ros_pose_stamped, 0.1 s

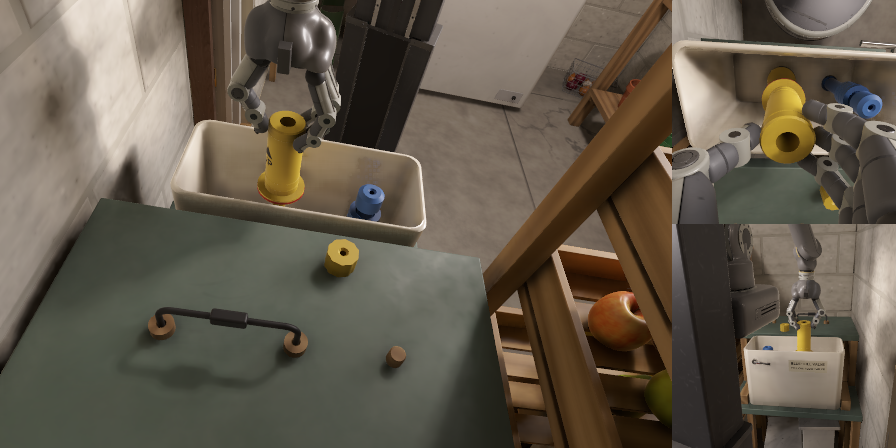R 500 -36 989, -1 3 -100, -28 96 3, 51, tips 0 -35 175, 30 27 177, 0 39 179, -30 26 177. Camera 980 145 1392, -64 -9 -76, -34 92 17
pose: {position: {x: 0.4997, y: -0.0360, z: 0.9889}, orientation: {x: 0.144, y: -0.989, z: -0.017, w: 0.000}}
gripper: {position: 0.0507}
thumb: {thumb_x: 0.0000, thumb_y: -0.0349, thumb_z: 0.1751}
index: {index_x: 0.0303, index_y: 0.0267, index_z: 0.1770}
middle: {middle_x: 0.0000, middle_y: 0.0391, middle_z: 0.1790}
ring: {ring_x: -0.0303, ring_y: 0.0260, ring_z: 0.1767}

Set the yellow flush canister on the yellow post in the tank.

pose: {position: {x: 0.4997, y: -0.0359, z: 0.9726}, orientation: {x: 0.144, y: -0.989, z: -0.017, w: 0.000}}
gripper: {position: 0.0359}
thumb: {thumb_x: 0.0000, thumb_y: -0.0265, thumb_z: 0.1733}
index: {index_x: 0.0303, index_y: 0.0270, index_z: 0.1770}
middle: {middle_x: 0.0000, middle_y: 0.0237, middle_z: 0.1757}
ring: {ring_x: -0.0303, ring_y: 0.0268, ring_z: 0.1768}
